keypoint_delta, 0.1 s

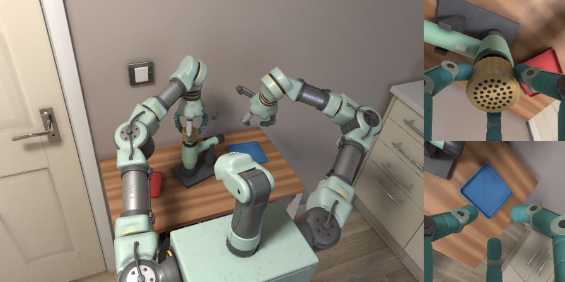R 193 755 994, -10 88 46, 83 -18 53, 42, tips 0 -29 147, 25 14 146, -25 14 147. L -27 795 949, -1 100 -1, -4 -1 -100, 48, tips 0 30 145, 28 -17 146, -29 -17 146. Base. Camera 1821, 4 66 75, 100 -6 0

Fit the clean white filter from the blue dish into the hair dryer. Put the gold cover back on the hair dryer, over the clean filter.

R499500500496500498504498502t500499500i501500500m500500500 L498500499501500515500500486t500480492i475514488m526515488 B500500500
